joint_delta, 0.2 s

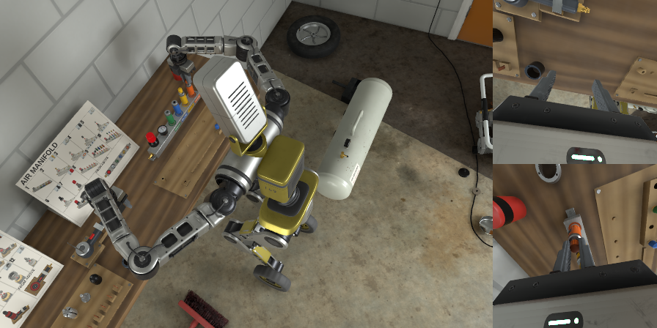R joints 95 44 -83 75 -89 101 -52, 529 -282 936, 0 0 -100, -99 11 0, 16. L joints 122 73 -110 104 102 -99 30, 399 375 957, 0 0 -100, 0 -100 0, 70. Torso joints 314. Base. Camera -395 591 2234, 32 -40 -86, -88 -46 -12

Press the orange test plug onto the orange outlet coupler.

R503499502499502504499484 L501501501500500499500500 B500500500
